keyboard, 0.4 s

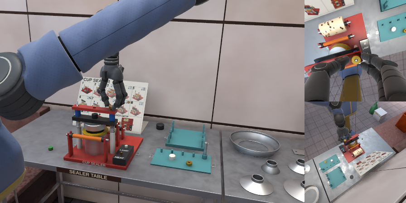R -166 393 1117, 0 100 0, 84 0 -54, 30, tips 0 -27 177, 15 25 178, -15 25 178. Base. Camera 659, 1 32 95, 100 -4 0

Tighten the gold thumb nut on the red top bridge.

> s2 q41
